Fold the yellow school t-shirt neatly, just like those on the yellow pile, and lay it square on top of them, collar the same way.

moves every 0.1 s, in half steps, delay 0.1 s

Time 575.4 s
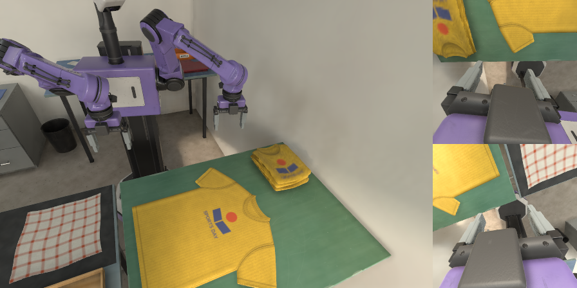C541 R423635392500600500402500483094e348574428 L523636428500600500402500483094e454557469

hold
L498502501
L491514502504504505500
L480532507511508509500e520498502
L462556511519516516500e538496504
L445574516525526523500e555496509
L425588520529536528500e569498510
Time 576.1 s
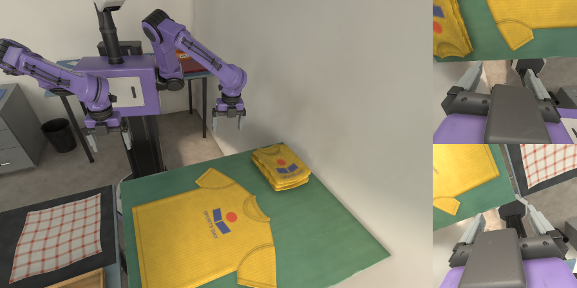C541 R423635392500600500402500483094e348574428 L521641429496600505401497486094e457557469

L406592520532546531500e581500512
L392586518530558532500e592504516
L383574511524568532500e602508521
L378558502515576530500e607514524
L377538489504582526500e611522529
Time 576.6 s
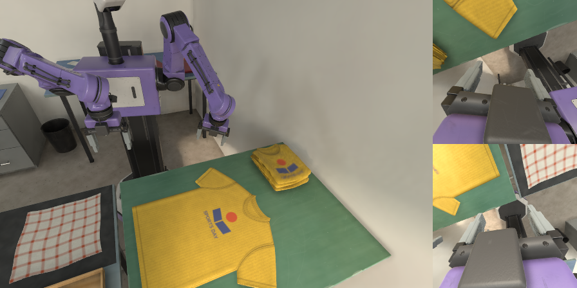C541 R423635392500600500402500483094e348574428 L503658433482594529404477516094e473557472

L383516474491584521500e609528533
L393494458477586517500e606536535
L408476445466584513500e600540533
L423464434460580508500e590544528
L442458429456576504500e579548522
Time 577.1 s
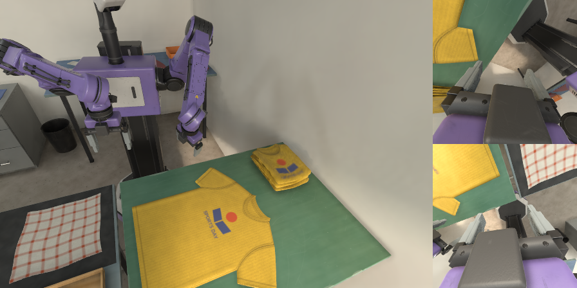C541 R423635392500600500402500483094e348574428 L480662428488593534433468567094e494562478

L458456426455570499500e568548515
L471458430456560498500e556544510
L483462441463548497500e545536506
L489470454471536496500e532528504
L495480470482522497500e520520502
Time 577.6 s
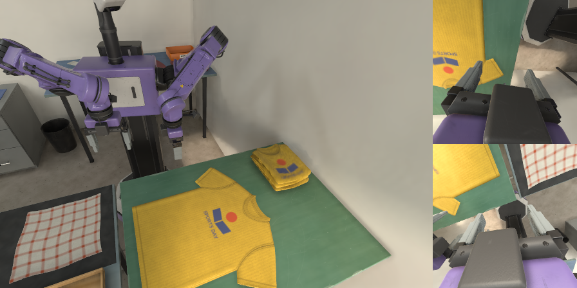C541 R423635392500600500402500483094e348574428 L471653414498600508473492596094e507571480

hold
hold
hold
hold
R480504501500514500497
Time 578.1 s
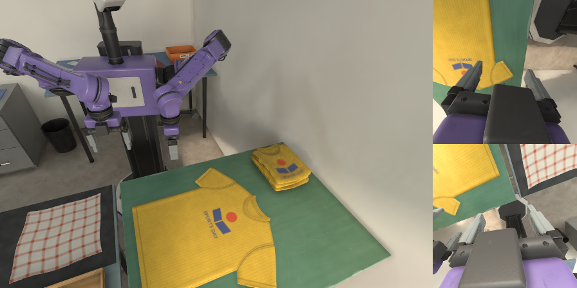C541 R423635392500600500402500483094e348574428 L470651410500600500482500598094e509574481

R460510500500528500494
R442514500500542500500
R436516499500546500497
R436516499500548500500
R436516499500546500496
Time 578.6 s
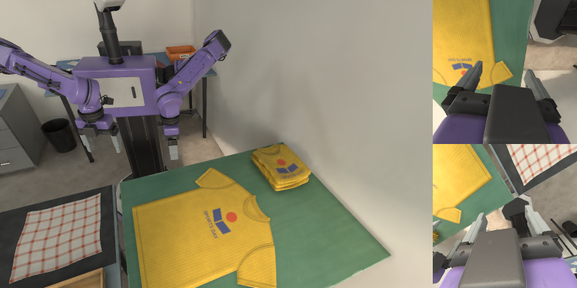C541 R415638392500600500400500504085e341573428 L470651410500600500482500598094e509574481

R438516498500546500500
R436516499500546500497
R436516499500548500500
R436514499500548500497e452492515
R436516499501546502500
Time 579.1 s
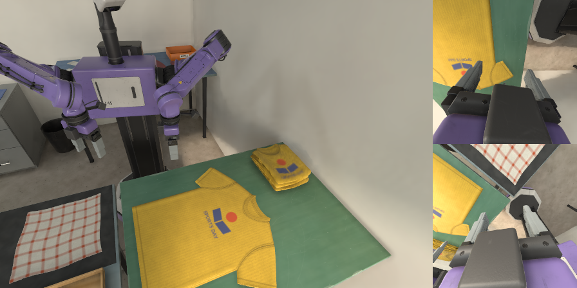C541 R402641391500600499407501536075e329572429 L470651410500600500482500598094e509574481

R438516501501546502497
R436516499501546502500
R436516499500546500497
R436514499500546500500
R436516499500546500497
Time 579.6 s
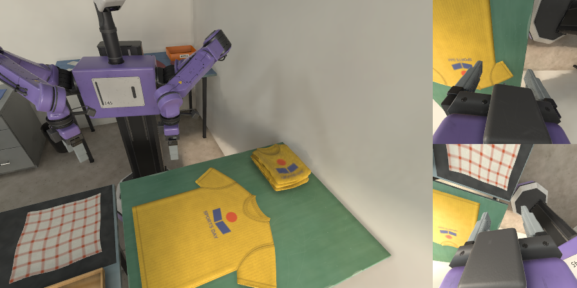C541 R389644391500600500423500564069e319571432 L470651410500600500482500598094e509573481

R436516499500546500500
R438516498500546500496
R438516498500546500500
R436516499500548500497
R438516501501548502500
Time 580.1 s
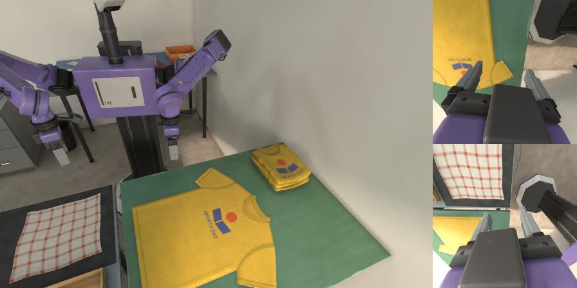C541 R377647391501600500448501585059e309572436 L470651410500600500482500598094e509573481

R436516499501548502497e463504524
R438516501501546502500
R441516498500544500500
R457510499500532500500
R476506500
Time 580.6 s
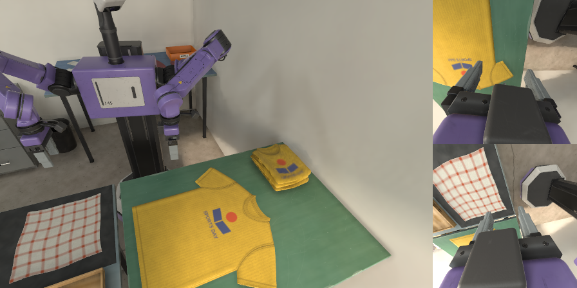C541 R364651391500600500478500597056e301574441 L470651410500600500482500598094e509574481

hold
hold
hold
hold
B500500502
B500500506
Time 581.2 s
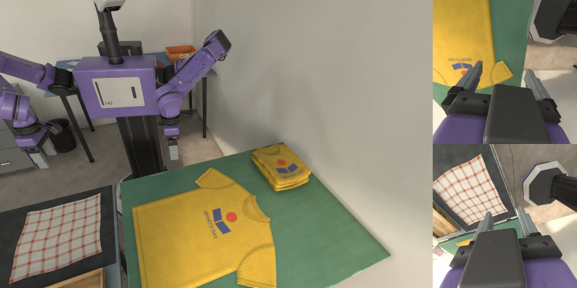C541 R362651391500600500483500598056e299574442 L471651410500600500482500598094e509574481

B500500514
B500500522
B500500531
R503498500 L503500500 B500500538
L501500502 B500500545
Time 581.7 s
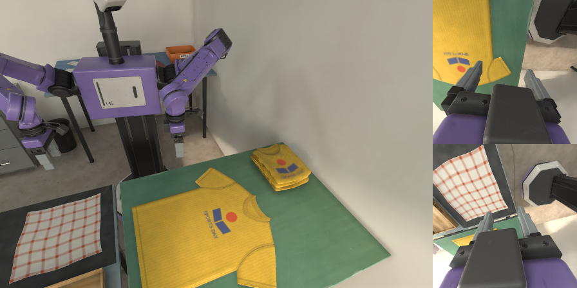C541 R369651389500600500477500597056e303574437 L476651414500600500477500597094e511574487

B500500551
L501500502 B500500557
B500500563
R503500501 B500500568
L501500502 B500500574
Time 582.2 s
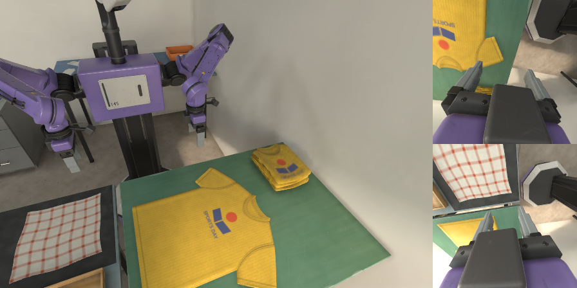C541 R392651386500600500460500591056e318574421 L492651431500600500459500591094e513574509

B500500578
B500500582
L501498502 B500500585
L500498502 B500500587
B500500589
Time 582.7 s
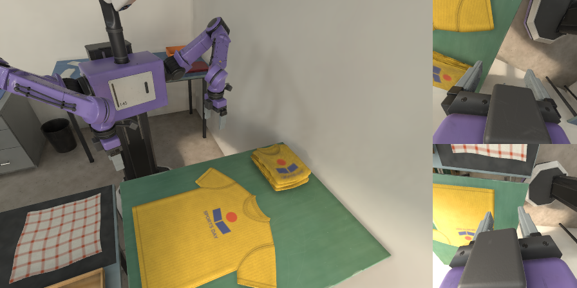C541 R427651390500600500436500577056e346574403 L511651460500600500436500577094e509574541

B500500590
B500500591
B500500591
B500500590
B500500588
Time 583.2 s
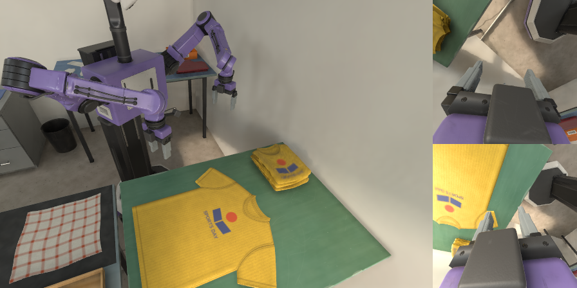C541 R463651406500600500415500553056e382574393 L521651499500600500415500553094e494574576

B500500586
B500500583
B500500579
B500500575
B500500570
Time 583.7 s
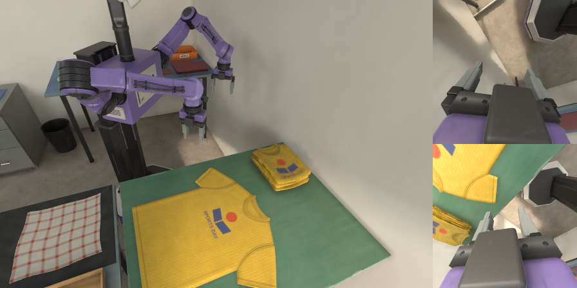C541 R491651430500600500403500526056e417574395 L519651537500600500403500525094e471574602

B500500565
B500500559
B500500553
R498500499 L500500497 B500500546
B500500539
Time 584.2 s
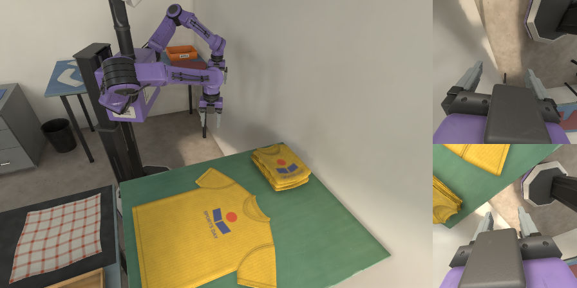C541 R506651454500600500400500504056e443574402 L510651563500600500400500503094e448574616

R500500497 B500500532
R500500497 B500500524
R500500497 L501500499 B500500516
B500500508
B505500503
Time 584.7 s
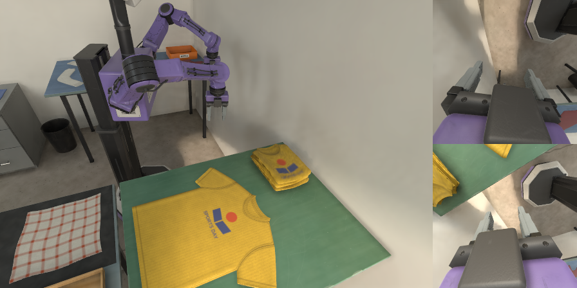C541 R511651465500600500400500493056e454574408 L504651575500600500400500493094e437574621

R500500497 B517500500
B534500499
R508504500 L508504500 B547500499
B554500500
B553500500
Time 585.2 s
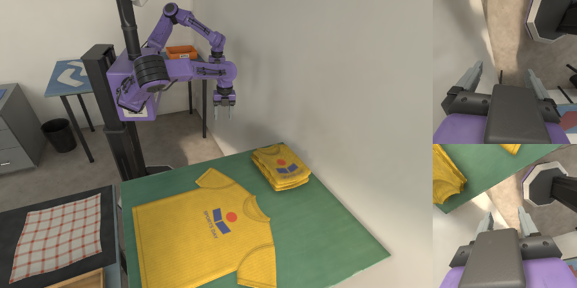C541 R522651466501600500400501493056e465574409 L514650576500600500400500492094e448573622

B545500500
B531500500
hold
B503500495
B500500488
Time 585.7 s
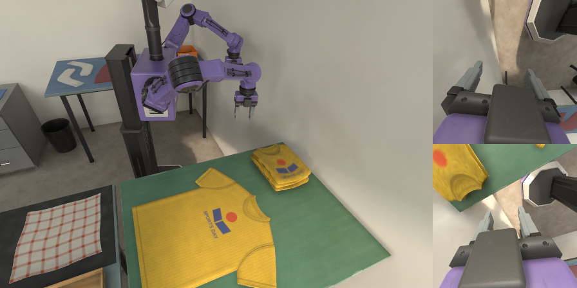C541 R543651468500600500400500493056e485574410 L535651577499600500400499492094e468573623

B502500478
L504502498 B503500470
R505504497 B504500461
L503500497 B505500454
B505500447
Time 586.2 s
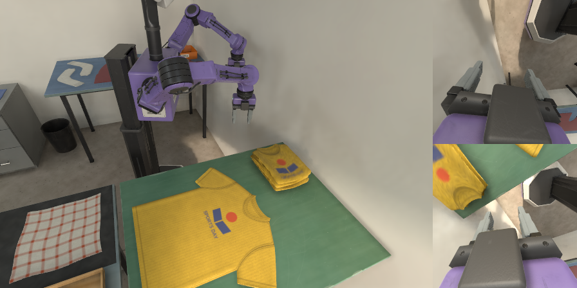C541 R539651459500600500400500501056e477574406 L540651569500600500400500500094e477573620

R497498498 B506500440
L501500498500502500500 B506500433
B507499428
B508499423
B509499419
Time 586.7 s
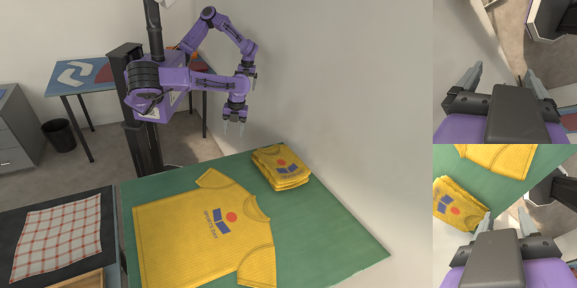C541 R528651435500600500402500522056e456574397 L552651542500600500403500522094e502573606

R498500499 B509499416
B508499414
L498500499 B509499412
B509499410
B509499410
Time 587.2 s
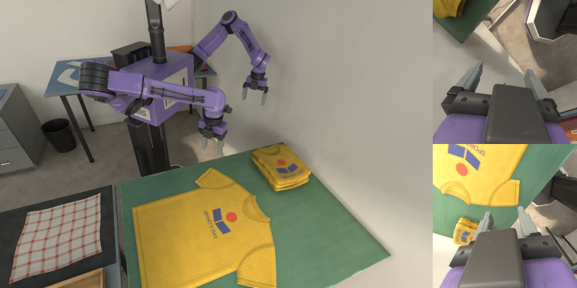C541 R505651408500600500413500550056e425575393 L560651504500600500414500550094e530574579

L500500498 B509499412
B509499414
B508499416
B508499419
B508499424
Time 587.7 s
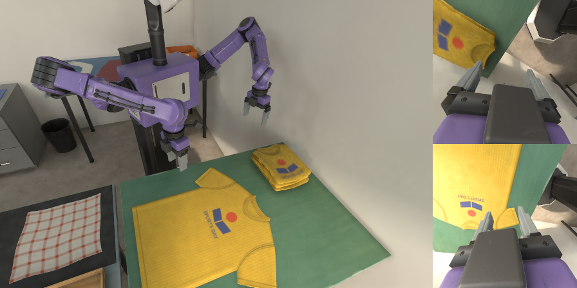C541 R473651389500600500433500574056e392575399 L555651462500600500433500574094e550573543

B507499429
L501500502 B506499435
B506499441
B505499448
B504499456
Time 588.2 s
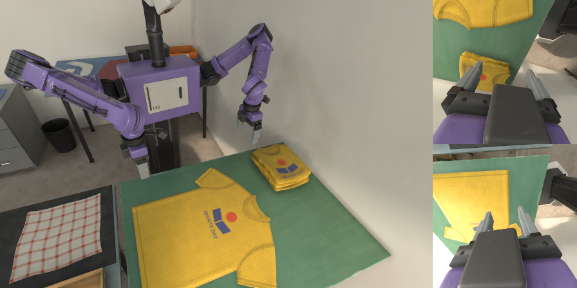C541 R445651381500600500453500588056e369575410 L542651433500600500453500588094e557573512

R503500501 L501500502 B503499464
B503500471
B502500479
L503500501 B501500488
R503500501 L504500503
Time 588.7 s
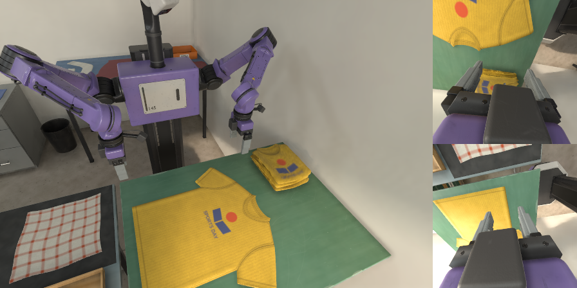C541 R431651380500600500464500593056e359574418 L533651419500600500464500593094e558573496

hold
hold
L500500500
hold
hold
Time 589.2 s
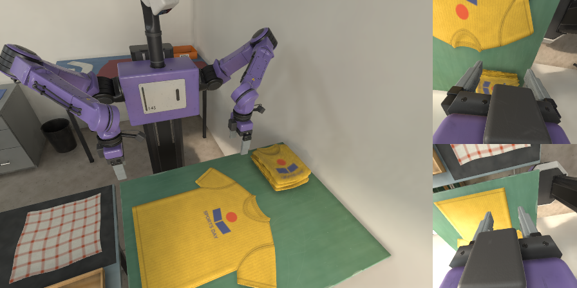C541 R430651380500600500464500593056e359574418 L533651419500600500465500594094e558574496

E493500
L501500502 E471499
E438498
E405497
E384497
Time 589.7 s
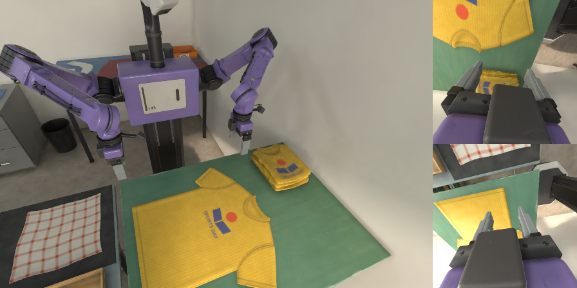C541 R430651380500600500464500593056e359574418 L533651419500600500465500594094e558574496

E381497
E397497
E430498
hold
hold
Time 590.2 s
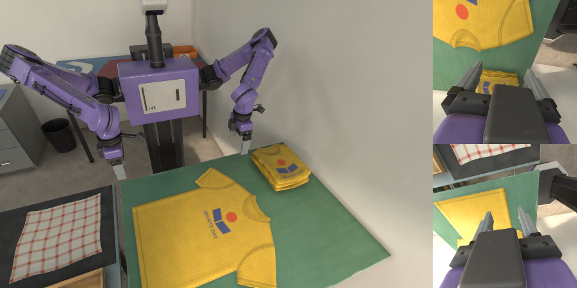C541 R430651380500600500464500593056e359574418 L533651419500600500465500594094e558574496

hold
hold
hold
hold
R504522491 L505522491500500500495
R510546480 L509546482500500500489
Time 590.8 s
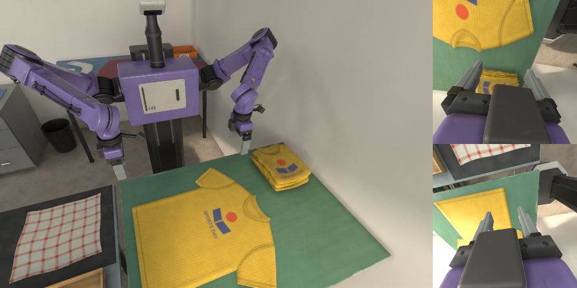C541 R430651380500600500464500593056e359574418 L533651419500600500465500594094e558574496

R513566473 L514566475
R515572467 L516572470500500500495
R515572467 L517572472
R513572471 L516572474498498499494
R513572471 L516572474e507532460
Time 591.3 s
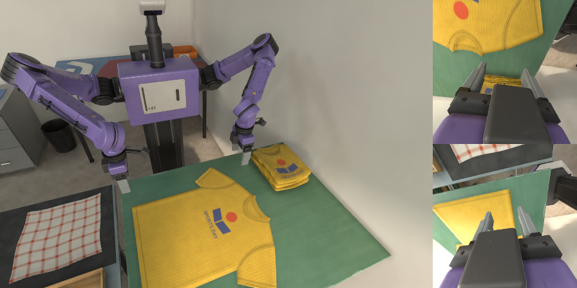C541 R433664374500600500464500593056e363578412 L536664414500600501465499594072e559577489

R515574472 L517574472498498499495e508536458
R515574467 L515574472
R515572467 L515574472500500500494
R514572469 L515572472
R513572471500498500500 L517570472498500499495
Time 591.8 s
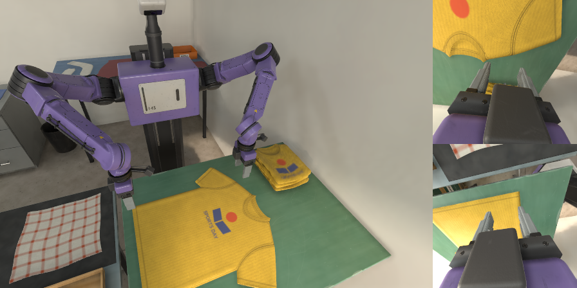C541 R436679368500600500464500593056e370585405 L539679408500600501464499593061e560584480

R513572471 L515572472
R513568471 L516568474
R510550478 L511550483
hold
L501508498
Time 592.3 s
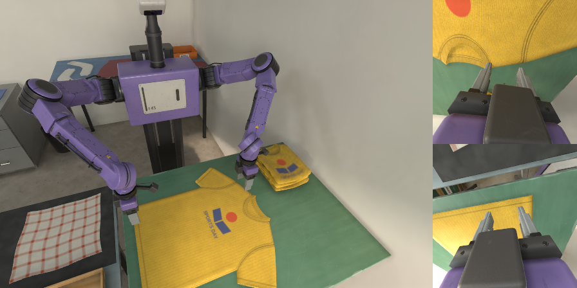C541 R438692362500600501464499593056e377593399 L542692403500600500464500593056e559591472

hold
L498500499500500500500
hold
L501500498
hold
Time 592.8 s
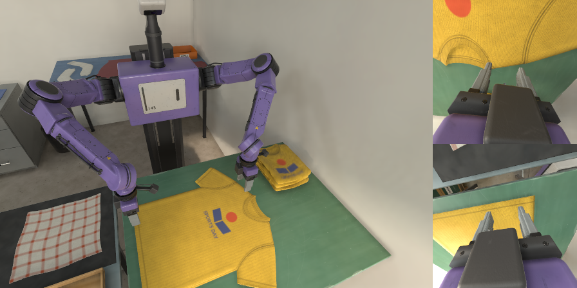C541 R438692362500600500464500593056e377593399 L542692403500600500464500593056e559591471

R502506501 L497506501
R502520501 L496520499
R504534501 L493534495e499522485
R504544500 L494542493
R504540500 L494540493
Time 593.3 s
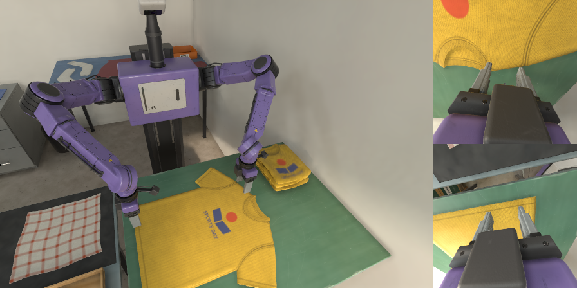C541 R439695362500600500464500593056e378595398 L541695403500600500464500593056e559592470

R503530499 L497530497
R502520501 L498520499
R500514500 L499514502
R499510502 L499510502
L500506500
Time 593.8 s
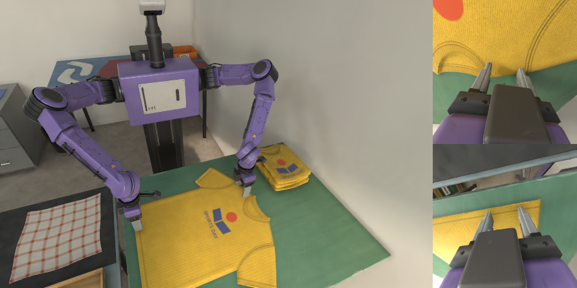C541 R439701362500600500464500593056e380598397 L541701402500600500464500593056e558596468

hold
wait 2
R500502500 L500502500
R500504500 L500504500
hold
hold
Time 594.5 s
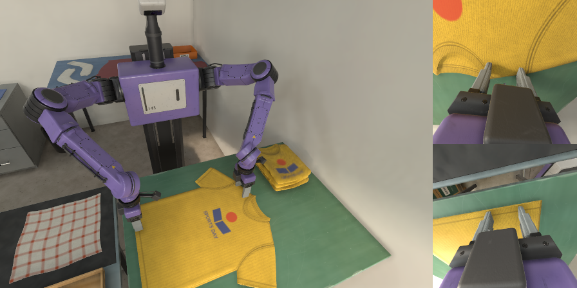C541 R439702362500600500464500593056e380599397 L541702402500600500464500593056e558597467

hold
hold
R500502500 L500502500
R500504500 L500506500
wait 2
R500502500
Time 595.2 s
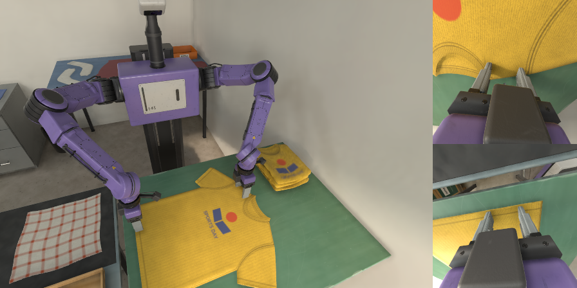C541 R439702362500600500464500593056e380599397 L541703402500600500464500593056e558597467

Re504494501
hold
hold
hold
hold
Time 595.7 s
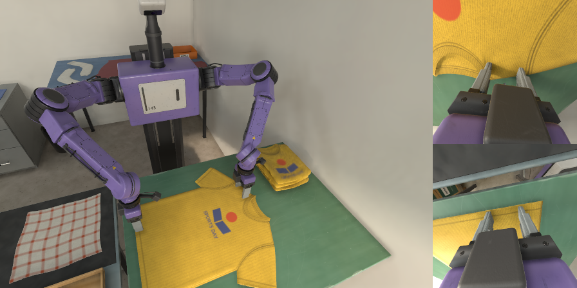C541 R439703362500600500464500593056e381598397 L541703402500600500464500593056e558597467

R500504500 L500502500
L500504500
R500506500
L500504500
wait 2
R500504500500500500490 L500504500500500500490
R500504500500500500490 L500504500500500500490
R500504500500500500494 L500504500500500500504
R500504500500500500504
